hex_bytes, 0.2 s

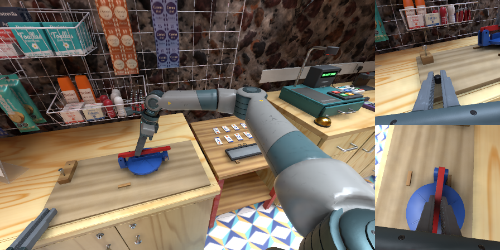R -222 484 483, -40 91 -14, -24 5 97, 13. L -488 558 254, -2 14 99, 100 0 2, 15. Base. Camera 585, 0 57 82, 100 0 0

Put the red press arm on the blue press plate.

7E17F084B7D57F17EBFF7800800800800800800FFF800800800
